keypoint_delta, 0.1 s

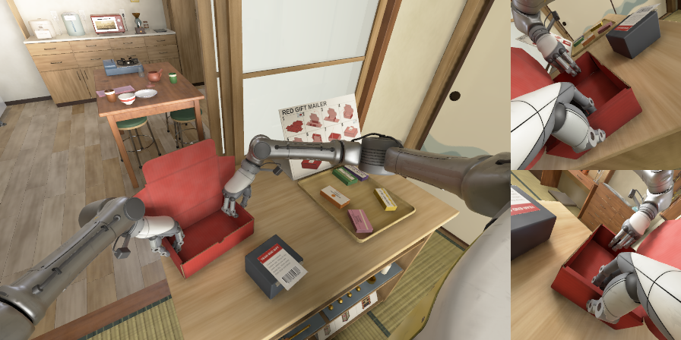R -49 616 583, -1 100 0, -76 -1 -65, 11, tips 17 41 133, 25 68 134, 7 68 133, -11 47 60. L -241 627 430, 0 100 0, -80 0 -61, 4, tips 17 -40 134, 25 -61 135, 6 -60 133, -11 -47 60. Base. Camera 667, 1 60 80, 100 -1 0

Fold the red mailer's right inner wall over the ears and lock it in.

R505505505484500485501498499t499524489i499489497m500492497r500499500 L500500500503500503496500497t497473488i498512495m500513493r500500500 B500500500
